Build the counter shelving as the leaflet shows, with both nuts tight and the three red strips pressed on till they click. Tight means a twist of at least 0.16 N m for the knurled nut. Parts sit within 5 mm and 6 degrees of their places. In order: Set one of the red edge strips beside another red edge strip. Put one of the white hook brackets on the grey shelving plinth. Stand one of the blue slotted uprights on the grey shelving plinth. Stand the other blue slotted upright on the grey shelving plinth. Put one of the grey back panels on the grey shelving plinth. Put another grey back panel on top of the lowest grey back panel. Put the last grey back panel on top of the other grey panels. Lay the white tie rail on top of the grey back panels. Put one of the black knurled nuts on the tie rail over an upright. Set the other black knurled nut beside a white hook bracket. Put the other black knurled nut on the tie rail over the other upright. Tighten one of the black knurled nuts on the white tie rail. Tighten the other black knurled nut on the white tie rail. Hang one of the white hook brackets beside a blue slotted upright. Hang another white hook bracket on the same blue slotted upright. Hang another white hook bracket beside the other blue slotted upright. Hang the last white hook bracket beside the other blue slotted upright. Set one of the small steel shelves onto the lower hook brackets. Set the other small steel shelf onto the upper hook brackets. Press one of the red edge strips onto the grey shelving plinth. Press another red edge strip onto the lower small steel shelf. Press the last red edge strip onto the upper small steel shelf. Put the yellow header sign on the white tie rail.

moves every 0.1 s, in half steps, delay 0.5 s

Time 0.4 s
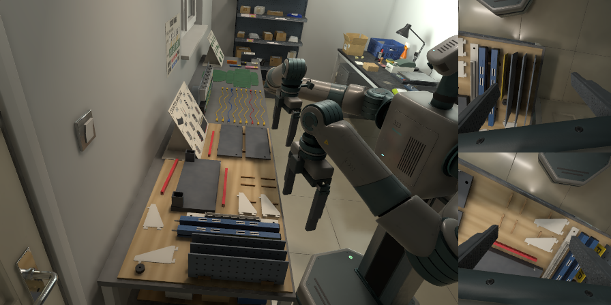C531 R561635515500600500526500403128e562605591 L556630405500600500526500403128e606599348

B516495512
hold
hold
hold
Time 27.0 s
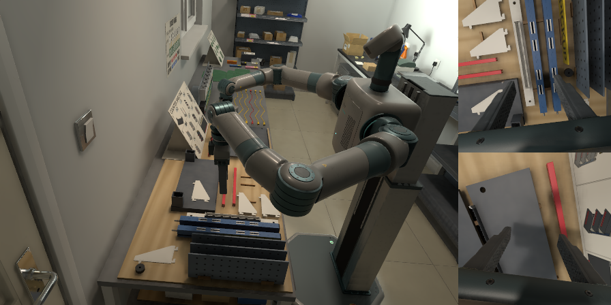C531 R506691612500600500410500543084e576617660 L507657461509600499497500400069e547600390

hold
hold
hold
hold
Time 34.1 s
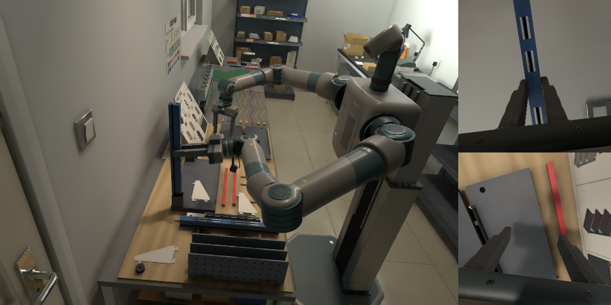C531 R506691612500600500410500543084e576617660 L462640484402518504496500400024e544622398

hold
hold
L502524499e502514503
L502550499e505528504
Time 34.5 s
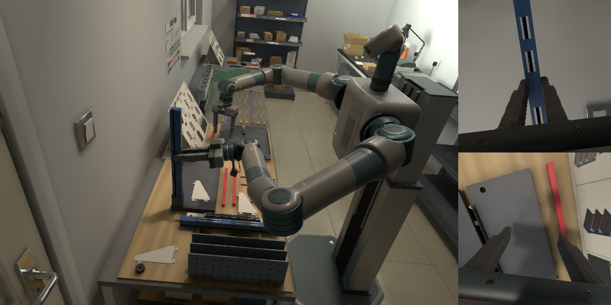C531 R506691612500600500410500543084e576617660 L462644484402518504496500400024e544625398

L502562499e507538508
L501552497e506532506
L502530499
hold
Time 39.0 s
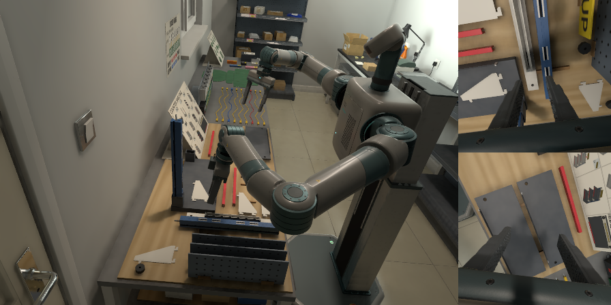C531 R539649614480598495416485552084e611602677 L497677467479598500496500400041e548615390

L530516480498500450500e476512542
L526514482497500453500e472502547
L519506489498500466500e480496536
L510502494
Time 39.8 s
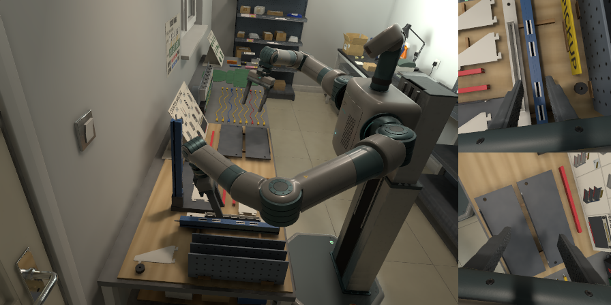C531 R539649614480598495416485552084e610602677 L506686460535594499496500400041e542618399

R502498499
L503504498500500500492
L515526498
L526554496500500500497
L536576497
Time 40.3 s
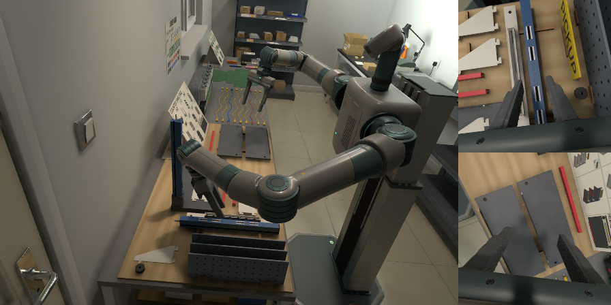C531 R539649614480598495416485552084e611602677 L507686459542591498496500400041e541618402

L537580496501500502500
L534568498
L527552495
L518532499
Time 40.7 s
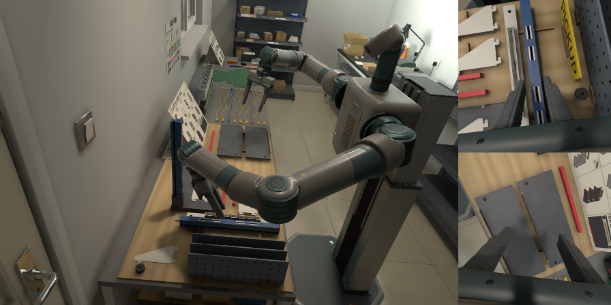C531 R539649615480598495416485552084e611602677 L508688459543590498496500400030e541618402

hold
hold
L502500499500500500470
hold
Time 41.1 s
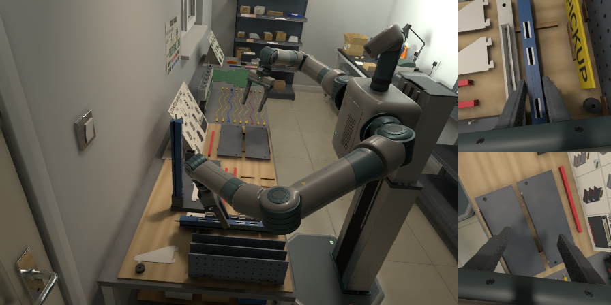C531 R539649614480598495416485552084e611602677 L514700459542591498496500400030e544625399

hold
hold
L503492498
L503464498
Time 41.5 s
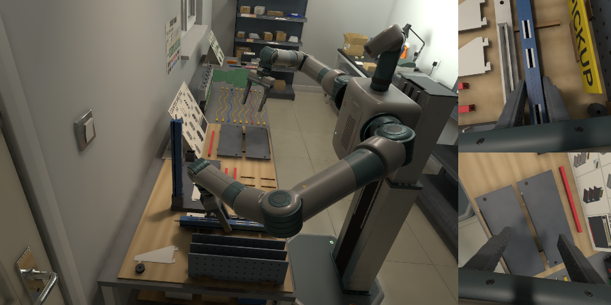C531 R539649614480598495416485552084e611602677 L515703458542591498496500400030e545627399

L502430499e494462494
L502402499e491448494
L502394499
L502422499
L502454499
hold
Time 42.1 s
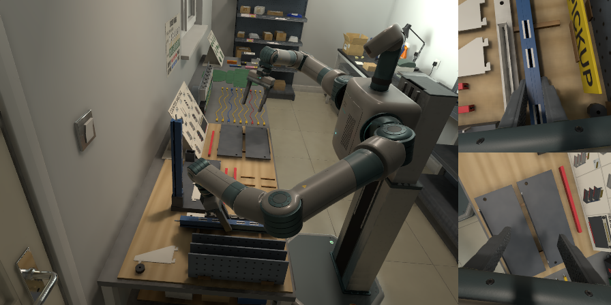C531 R539649614480598495416485552084e611602677 L515702458542591498496500400024e545627398

hold
hold
hold
L530468507500500516500
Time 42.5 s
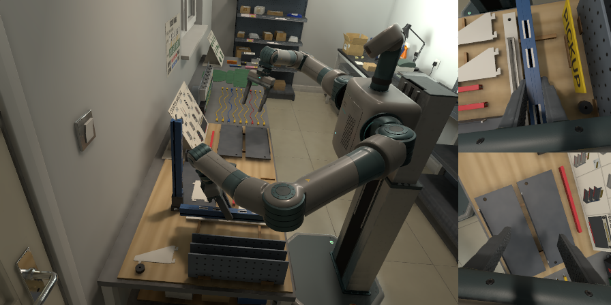C531 R539649614480598495416485552084e611602677 L515688458542591498496500400024e544619396

L558440519501500532500
L565418538502500546500
L552414555503500547500
L514422578503500547500
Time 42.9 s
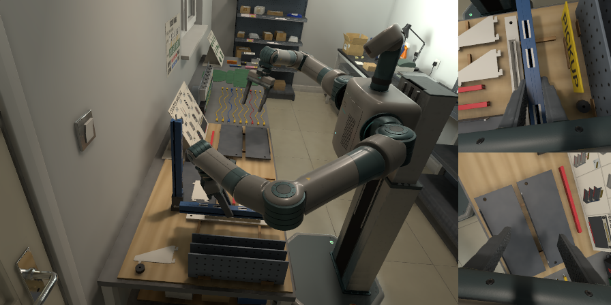C531 R539649614480598495416485552084e611602677 L515686458542591498496500400024e544618396

L480428599503502547500
L454432614503502547500
L444434620504502549500e445454587
L441432622504500549500
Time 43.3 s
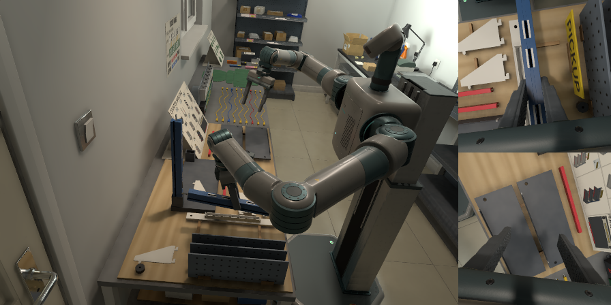C531 R539649614480598495416485552084e611602677 L522677462525597498496499400024e548614390

L441432622503500552500
L439430623503500552500
L439430623503500552500
L439430623503502552500
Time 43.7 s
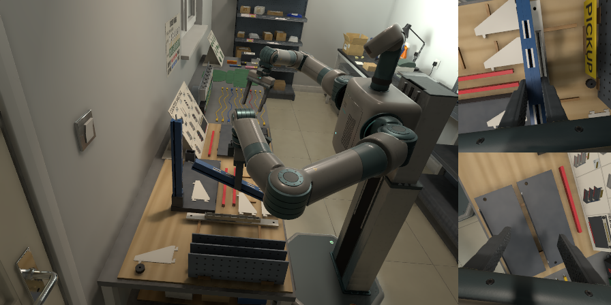C531 R539649614480598495416485552084e611602677 L519666478498600499496499400024e544607395

L441430622503502552500
L440428621503502552500e475460620
L440426621503500552500e480462617
L438428622503500552500e486464623
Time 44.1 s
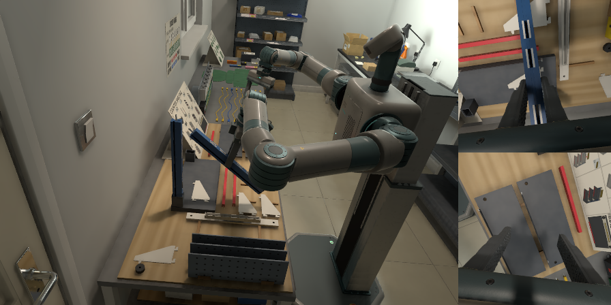C531 R539649614480598495416485552084e610602677 L509656498470595500496499400024e535600411

L436434623504500549500e491476625
L427450623503500547500e495486620
L419468621503500543500e500500619
L411492615502502538500e503516613
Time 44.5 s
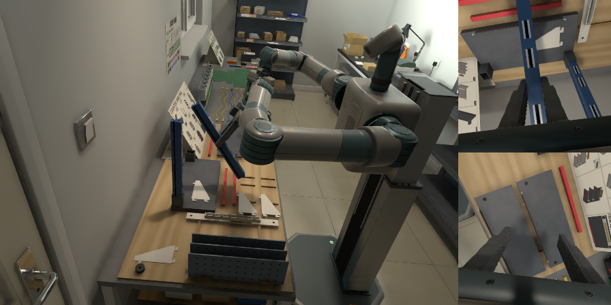C531 R539649615480598495416485552084e610602677 L499645518444583502496499400024e529594430

L406508611503502536500e506528611
L404518607502502534500
L408518600501502529500
L436512572501502521500
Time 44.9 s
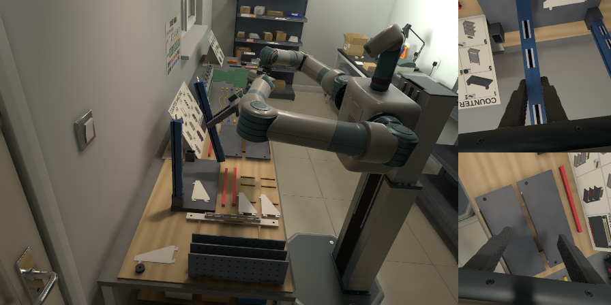C531 R539649615480598495416485552084e610602677 L487636538424565502497500400024e527589450

L464504538
hold
hold
L500498493
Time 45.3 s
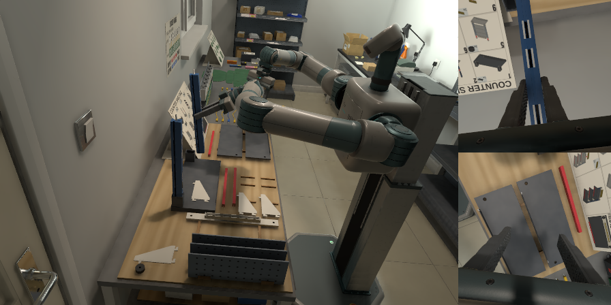C531 R539649615480598495416485552084e610602677 L474637555414551503496500400024e528592468

hold
L502498496499498503500
L502498496
L502508496
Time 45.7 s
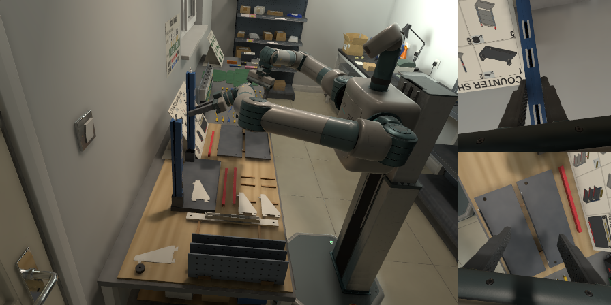C531 R539649615480598495416485552084e610602677 L466639565410543504495500400024e530596477

L501520497502500503500
L501528497e500518504
L501528497
L502516496
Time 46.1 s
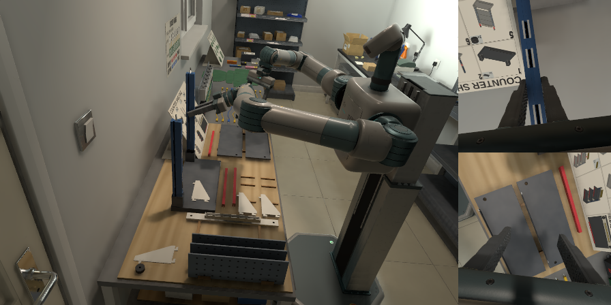C531 R539649615480598495416485552084e610602677 L465639564410543504496500400024e530596477

L503506498
hold
hold
hold
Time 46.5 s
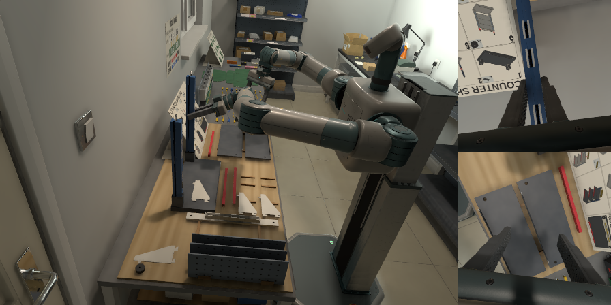C531 R539649615480598495416485552084e610602677 L465643564409541504496501400024e530598478

hold
hold
L502494496
hold
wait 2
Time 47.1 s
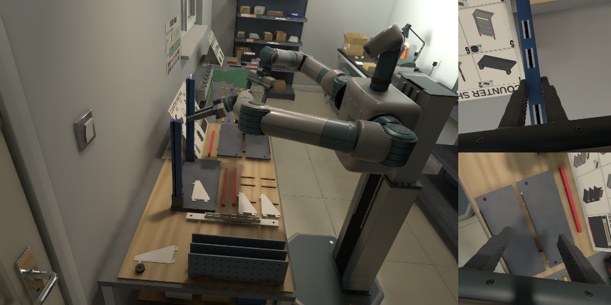C531 R539649615480598495416485552084e610602677 L465645564409542504496500400024e530599478

hold
L503524498
L503550498
L503564498499500503500
L502554499
L502530499e503520512
Re502494499
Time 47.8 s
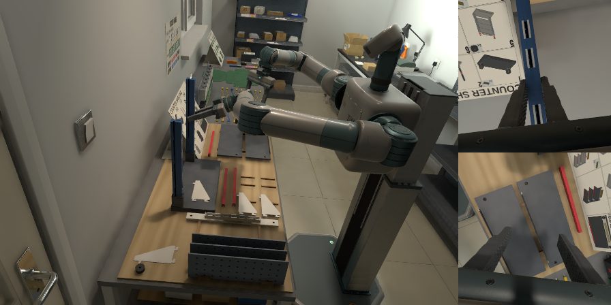C531 R539649615480598495416485552084e610602677 L465644564409542504496501400024e529599478

hold
hold
hold
hold
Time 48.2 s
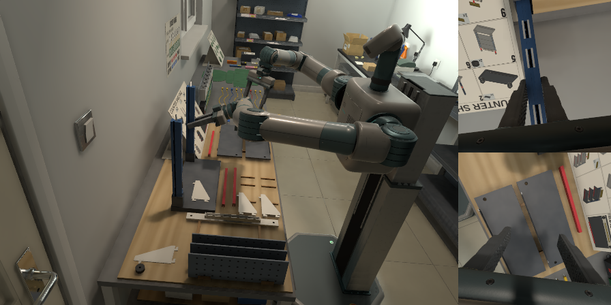C531 R539649615480598495416485552084e610602677 L465654564409541504496500400024e530605478

L501502497500500500522
hold
hold
hold
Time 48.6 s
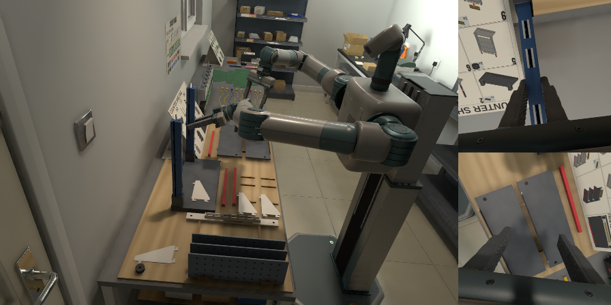C531 R539649615480598495416485552084e610601677 L465655564409541504496500400024e530605479

L521488496
L549474496
L577460496
L593452495e499476503
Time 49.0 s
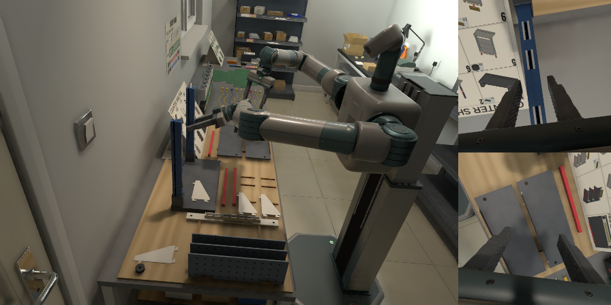C531 R539649615480598495416485552084e610601677 L465655564409541504496500400046e530606479

Re499498498 L583458494e501476506
L555474495
hold
hold
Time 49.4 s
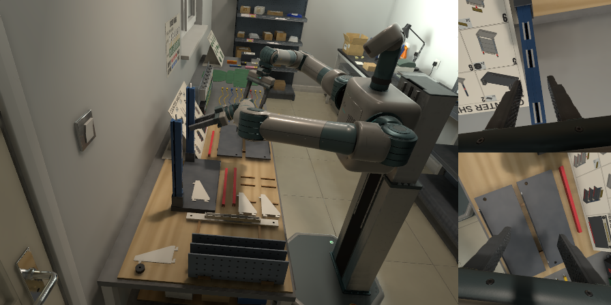C531 R539649615480598495416485552084e610601677 L469653564409541504496500400046e530605479

hold
hold
L503496498
R503490498e497498499 L502488499e500494504
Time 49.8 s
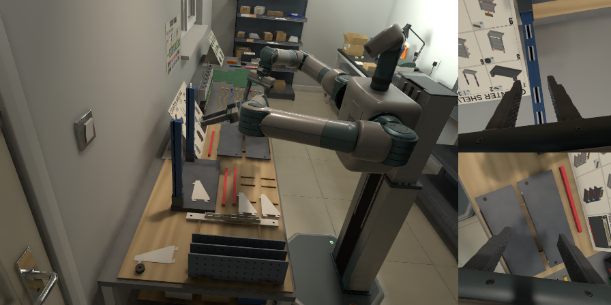C531 R539649615480598495416485552084e610601677 L480648563409541504496500400046e530601478

R502476499e497484499 L501476497e501480502
R501460497e497466499 L501460497e501464502
R502444496e497452499 L502444496e501450502
R502438496e497450499 L503438498e499450503
R503438498e497450499 L503436498e501446502
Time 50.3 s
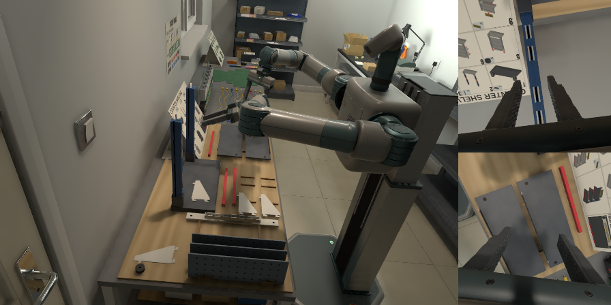C531 R539649614480598495416485552084e610601677 L481647563409541504496500400046e530601479

R502444499e497452499 L503444498e501452502
R502452499e500456500 L501452497e499456503
R503452498e500454500 L501452497e501456502
R503452498e500456500 L501452497e499458503
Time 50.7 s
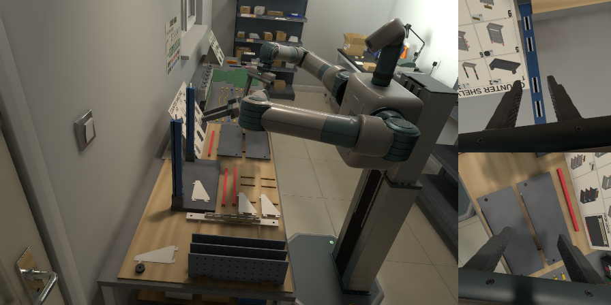C531 R539643614480598495416485552084e610596677 L481641563409541504496500400046e530596479

R503446498e500452500 L503448498e499452503
R502444496e498448501 L503446498e500450504
R501440497e497442499 L503442498e500444504
R502442496e500440500 L503442498e500444504
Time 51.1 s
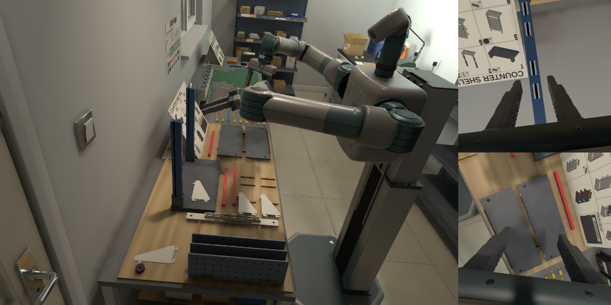C531 R539634615480598495416485552084e610588677 L481632563409541504496500400046e530588478

R502448499e503442501 L502448496e500446504
R503462498e503456501 L503462498e501460506
L502478499
L502490499
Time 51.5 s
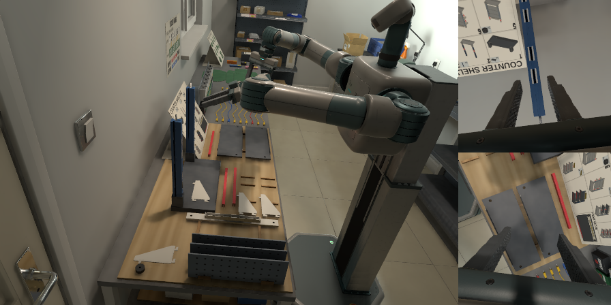C531 R539625615480598495416485552084e610581677 L481624563409541504496500400046e530580478

hold
hold
hold
hold
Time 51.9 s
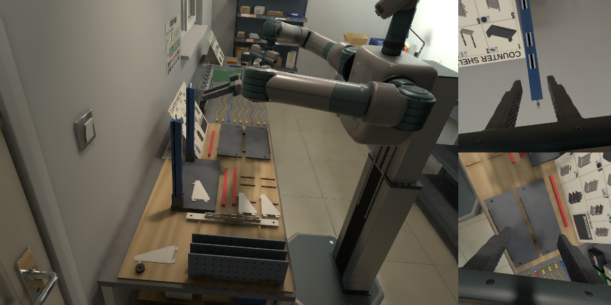C531 R539618615480598495416485552084e610571677 L481617563409541504496500400046e530571479

R491490496496512493508 L515514456499500491503
R479482496491526485515 L526532416499500482497
R469478495487536478500 L535546381499498475500e479514391
R468476494486540476508 L537550368499498475500e483512384
R469476495486540476500 L540552366498498473500e489512378
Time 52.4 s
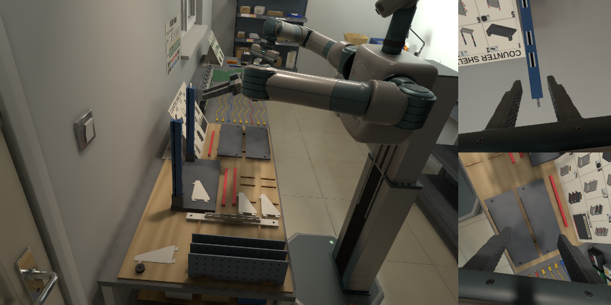C531 R539618615480598495416485552084e610570677 L481616563409541504496500400046e530570479

R472476496486542476507 L543552366498500473497e495514377
R472474496486542476500 L544550368498500473500e501516371
R470476493486542476505 L544552368498498473500e508520374
R467474492486542476500 L543552366497498472500e514516372
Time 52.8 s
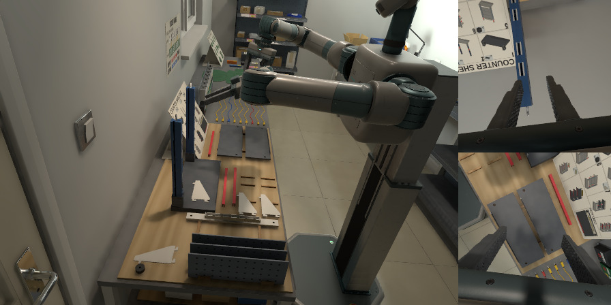C531 R536616615485599493421493561099e606570676 L484620554412547503496500400043e528571469

R466476490486542476504 L543552366497498472497e521516373
R468476489486540476500 L545554365497498472507e528516369
R468474489486540476503 L544552368498500473500e535510369
R469476488486540476500 L544550368498498473500
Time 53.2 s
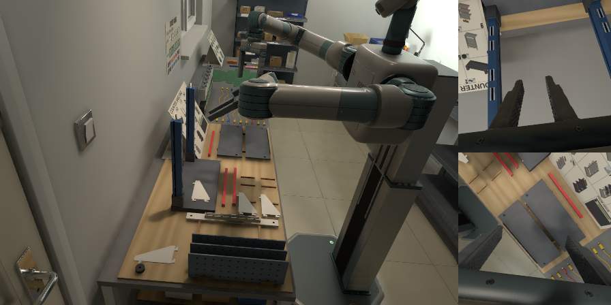C531 R531613614497599486438509578114e598569673 L490629533420559503496500400040e527573449

R469476488486542476500 L544550368498500473497
R467476485487542478500 L544548368498498473507
R467476485487542478500 L546550367498500473500e566504374
R467476480486542476500 L544550368498500473500
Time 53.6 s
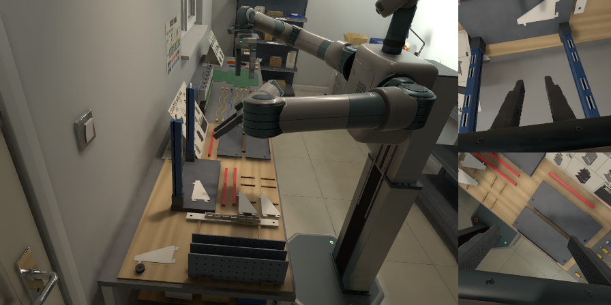C531 R525609613507597477460524589123e591568670 L497637511430571502496499400037e530576428

R468476482486542476500 L546550367497500472497
R467478480486540476500 L544550368497498472507
R468478477484540477500 L544548368498498473507e587498393
R467478476484540477500 L545548370498498473500e591496398
